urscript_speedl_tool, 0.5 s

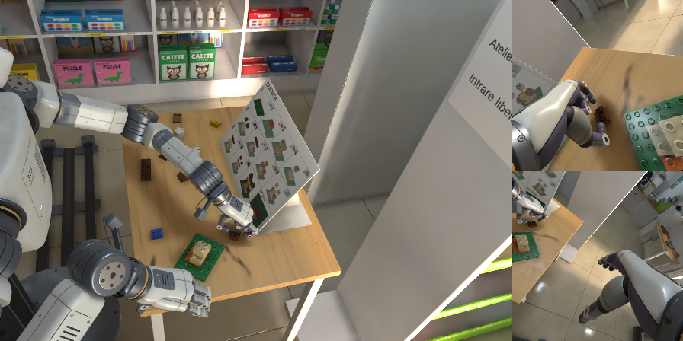R -67 768 357, 0 100 0, 97 0 25, 96, tips 15 -12 123, 21 106 124, 4 106 125, -13 107 122, -28 104 102. L 67 1014 696, 0 100 0, -98 0 22, 26, tips 16 -19 106, 17 -75 108, 6 -44 74, -10 -40 66, -21 -39 59. Base. Camera 1035, 9 72 68, 99 -12 0

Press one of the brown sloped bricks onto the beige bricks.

speedl(in_tool([0.000, 0.000, 0.000, 0.00, 0.00, 0.00]), a=5) # right
rq_move(0) # right
set_thumb([0.000, 0.000, 0.000]) # right
set_index([0.000, 0.000, 0.000]) # right
set_middle([0.000, 0.000, 0.000]) # right
set_ring([0.000, 0.000, 0.000]) # right
set_little([0.000, 0.000, 0.000]) # right
speedl(in_tool([0.001, 0.000, 0.027, 0.00, 0.00, -0.01]), a=5) # left
rq_move(190) # left
set_thumb([-0.001, -0.004, 0.000]) # left
set_index([0.000, 0.004, 0.000]) # left
set_middle([0.000, 0.000, 0.000]) # left
set_ring([0.000, 0.000, 0.000]) # left
set_little([0.000, 0.000, 0.000]) # left
set_base([0.000, 0.000, 0.000])
